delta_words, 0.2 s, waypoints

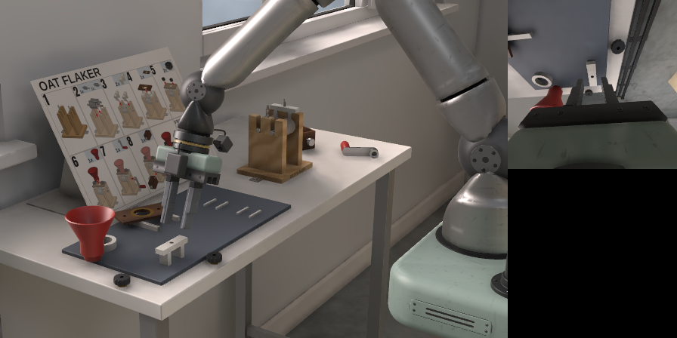R -128 567 1352, -19 94 -29, 84 0 -54, 33. Camera 647, 0 33 94, 100 -1 0

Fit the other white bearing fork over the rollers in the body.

R left 4 down 23 near 7
